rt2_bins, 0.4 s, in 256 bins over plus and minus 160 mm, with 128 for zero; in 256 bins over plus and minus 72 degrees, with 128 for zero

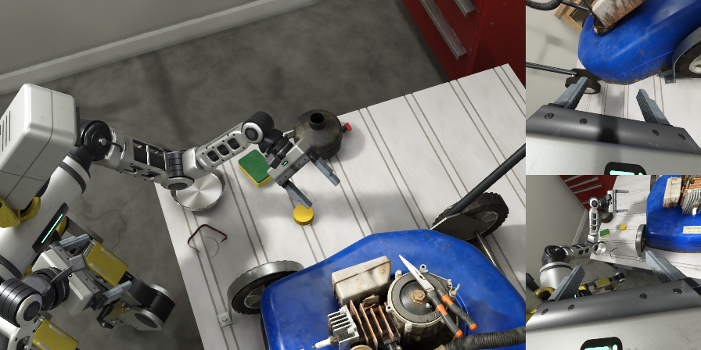R 327 -69 550, 11 76 -64, 92 -32 -23, 110. L 543 400 253, 85 -21 -49, -53 -43 -73, 88. Camera 966 -480 1823, -30 46 -83, 89 45 -7

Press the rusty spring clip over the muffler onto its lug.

0 128 128 128 128 128 128 0 85 130 106 119 149 146 50
